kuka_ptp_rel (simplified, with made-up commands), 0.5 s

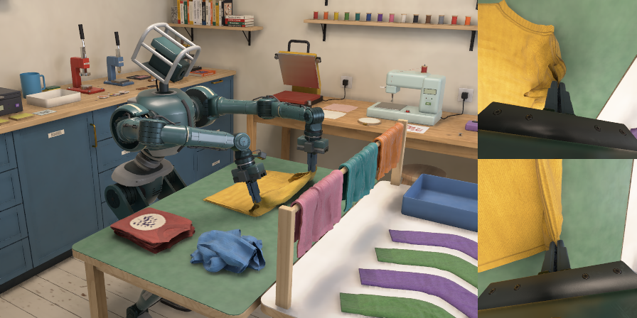R joints 106 33 -111 94 -95 67 -28, 561 -146 838, 34 0 -94, 94 1 34, 2. L joints 93 13 -85 42 87 -96 -60, 629 153 873, 1 0 -100, 100 2 1, 3. Torso joints 254. Base. Camera 1361 -1491 1534, -51 79 -33, 84 55 0

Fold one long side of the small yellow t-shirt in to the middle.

R: PTP_REL {A1 -1.02, A2 -3.85, A3 0.64, A4 -10.26, A5 6.81, A6 1.94, A7 -8.14}
R: GRIP(0.6)
L: PTP_REL {A1 -1.14, A2 2.38, A3 -0.37, A4 4.53, A5 -4.15, A6 7.79, A7 1.68}
L: GRIP(1.4)
